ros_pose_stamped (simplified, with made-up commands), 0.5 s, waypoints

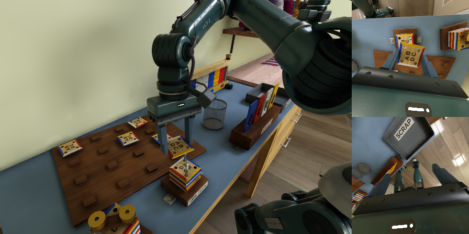R 400 -117 301, 0 0 -100, 0 -100 0, 110. L 122 503 153, -13 -2 -99, -25 97 1, 58. Base. Camera -196 607 439, 81 -25 -53, -29 -96 2
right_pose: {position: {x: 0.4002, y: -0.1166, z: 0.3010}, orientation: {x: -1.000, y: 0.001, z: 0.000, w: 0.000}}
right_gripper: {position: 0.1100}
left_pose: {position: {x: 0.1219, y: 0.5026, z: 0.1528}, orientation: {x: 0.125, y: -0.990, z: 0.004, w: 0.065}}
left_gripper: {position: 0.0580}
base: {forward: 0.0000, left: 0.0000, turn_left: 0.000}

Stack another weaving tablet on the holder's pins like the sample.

right_pose: {position: {x: 0.4002, y: -0.1163, z: 0.3015}, orientation: {x: -1.000, y: 0.001, z: 0.000, w: 0.000}}
left_pose: {position: {x: 0.0745, y: 0.4587, z: 0.1464}, orientation: {x: 0.260, y: -0.963, z: 0.017, w: 0.070}}
left_gripper: {position: 0.0483}
base: {forward: 0.0000, left: 0.0001, turn_left: 0.000}
